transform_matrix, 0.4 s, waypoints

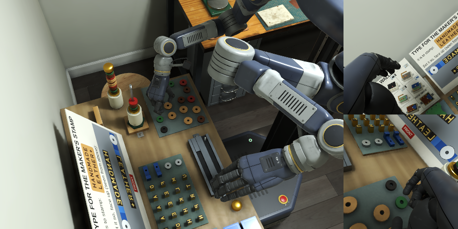R 424 -162 876, -17 23 -96, 79 62 1, 25, tips 16 19 107, 16 75 107, 6 44 74, -10 40 66, -21 39 60. L 421 320 1261, 25 -4 -97, -95 16 -26, 96, tips 15 12 123, 21 -106 124, 4 -106 125, -13 -107 122, -28 -104 102. Base. Camera 669 549 2022, -19 -50 -85, -94 35 0
right matrix: -0.594 0.785 -0.175 0.424 0.750 0.619 0.232 -0.162 0.290 0.007 -0.957 0.876; gripper: 0.025; thumb: 0.016 0.019 0.107; index: 0.016 0.075 0.107; middle: 0.006 0.044 0.074; ring: -0.010 0.040 0.066; little: -0.021 0.039 0.060
left matrix: -0.170 -0.953 0.252 0.421 -0.985 0.164 -0.044 0.320 0.001 -0.256 -0.967 1.261; gripper: 0.096; thumb: 0.015 0.012 0.123; index: 0.021 -0.106 0.124; middle: 0.004 -0.106 0.125; ring: -0.013 -0.107 0.122; little: -0.028 -0.104 0.102
base: 0.000 0.000 0.000

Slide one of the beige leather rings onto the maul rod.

right matrix: -0.713 0.671 -0.203 0.405 0.645 0.742 0.183 -0.146 0.273 0.000 -0.962 0.831; middle: 0.007 0.043 0.073
left matrix: -0.170 -0.953 0.252 0.421 -0.985 0.164 -0.044 0.320 0.000 -0.256 -0.967 1.261
